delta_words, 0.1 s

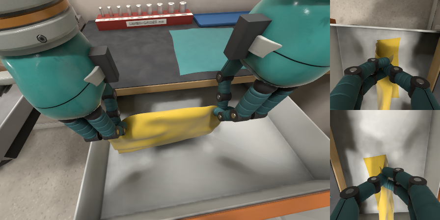R 107 164 111, 1 100 0, 13 0 -99, 0, tips 0 -4 145, 12 3 147, -12 3 146. L -92 184 88, 0 100 -1, -15 1 99, 0, tips 0 5 145, 12 0 145, -12 -3 146. Base. Head -8 57. Camera 1028, 0 84 54, 100 0 0

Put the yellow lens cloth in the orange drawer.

R right 1 down 9 near 9t500531478i500473483m500476485 L right 1 down 10 near 9t500468477i500523486m500526484 B500500500
